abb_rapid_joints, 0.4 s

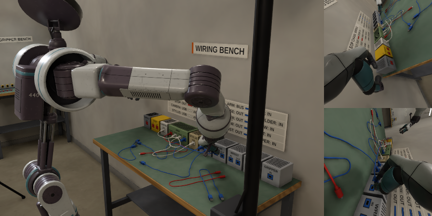R joints 102 54 -132 97 64 7 -37, 732 -266 87, 71 0 -70, 2 100 2, 2, tips 22 43 153, 24 75 155, 9 56 78. L joints 109 64 -124 66 -30 47 71, 760 582 204, 37 10 -92, -28 96 -1, 15, tips 24 -34 133, 26 -83 135, 9 -54 93. Torso joints 557. Base. Camera -370 -1276 739, 58 77 -27, 80 -60 -2
T_ROB_R: MoveAbsJ [102.5,54.3,-132.5,96.6,64.0,7.3,-37.4], vmax, fine, tool0;
T_ROB_R: g_MoveTo 1.6;
T_ROB_R: Set_thumb [22.3,43.4,152.8];
T_ROB_R: Set_index [23.8,74.8,154.7];
T_ROB_R: Set_middle [8.8,55.9,78.5];
T_ROB_L: MoveAbsJ [109.1,63.8,-124.2,66.1,-30.4,46.8,71.3], vmax, fine, tool0;
T_ROB_L: g_MoveTo 14.6;
T_ROB_L: Set_thumb [24.4,-33.6,133.3];
T_ROB_L: Set_index [25.5,-83.1,135.5];
T_ROB_L: Set_middle [8.7,-54.2,92.7];
Set_torso [557.1];
Set_base [0.0,0.0,0.0];

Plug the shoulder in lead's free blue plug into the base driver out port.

T_ROB_R: MoveAbsJ [103.9,53.3,-134.6,95.9,63.5,8.2,-35.8], vmax, fine, tool0;
T_ROB_R: g_MoveTo 0.0;
T_ROB_R: Set_thumb [22.4,48.6,151.7];
T_ROB_R: Set_index [24.8,66.5,152.5];
T_ROB_R: Set_middle [8.8,56.0,79.3];
T_ROB_L: MoveAbsJ [109.0,63.8,-124.1,66.0,-30.3,46.9,71.2], vmax, fine, tool0;
T_ROB_L: g_MoveTo 14.2;
T_ROB_L: Set_thumb [24.9,-33.8,133.3];
T_ROB_L: Set_index [25.4,-83.6,135.0];
T_ROB_L: Set_middle [8.7,-54.1,92.8];
Set_base [0.1,0.0,0.0];
